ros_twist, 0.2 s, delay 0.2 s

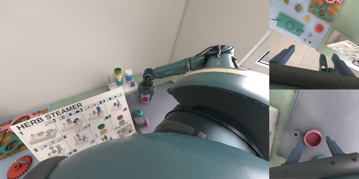R 345 -401 57, 1 0 -100, -91 -42 -1, 68. L 438 367 434, 0 0 -100, 0 -100 0, 110. Base. Head -43 46. Camera 89 -55 577, 51 -48 -72, -68 -73 0

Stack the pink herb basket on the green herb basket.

right_twist: {linear: {x: 0.008, y: 0.004, z: -0.064}, angular: {x: 0.00, y: 0.00, z: 0.00}}
right_gripper: {position: 0.068}
left_twist: {linear: {x: 0.000, y: 0.000, z: 0.000}, angular: {x: 0.00, y: 0.00, z: 0.00}}
left_gripper: {position: 0.110}
cmd_vel: {linear: {x: 0.000, y: 0.000}, angular: {z: 0.00}}
head: {pan: 0.00, tilt: 0.00}
